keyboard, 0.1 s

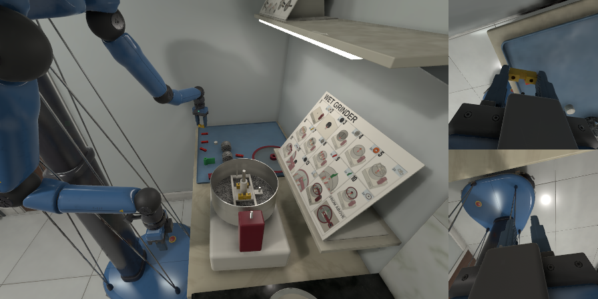R -237 683 386, -1 100 0, 8 0 -100, 26. L -180 693 1241, 0 100 0, 93 0 -37, 45. Base. Camera 758, -2 59 80, 100 4 0

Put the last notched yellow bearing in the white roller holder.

L> d8 r4 s8 e1 x10
